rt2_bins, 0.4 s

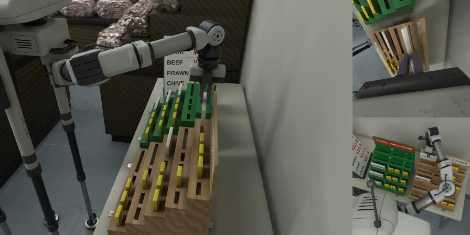R 778 -80 341, 1 0 -100, 100 1 1, 11. Base. Camera 761 -900 783, -8 84 -54, 99 11 3

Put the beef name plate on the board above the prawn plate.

0 128 128 136 128 128 128 255 128 128 128
